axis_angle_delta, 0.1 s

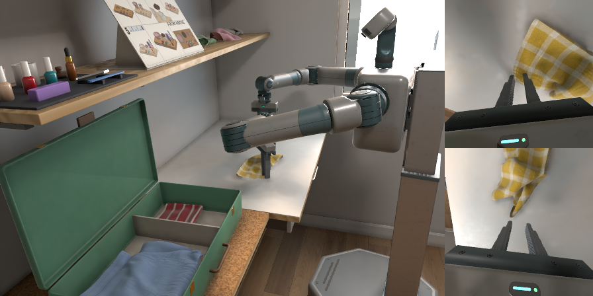R 607 -142 118, 0 0 -100, 99 15 0, 37. L 490 113 13, 0 0 -100, 73 -69 0, 24. Base. Camera -114 1412 738, 50 -78 -38, -85 -52 -7

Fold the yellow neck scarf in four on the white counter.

right position: 0.0 0.0 0.0
left position: 0.3 -0.2 -0.3; rotation: 0.99 0.07 0.14 0.1; gripper: 1.8
base: 0.0 0.0 0.0
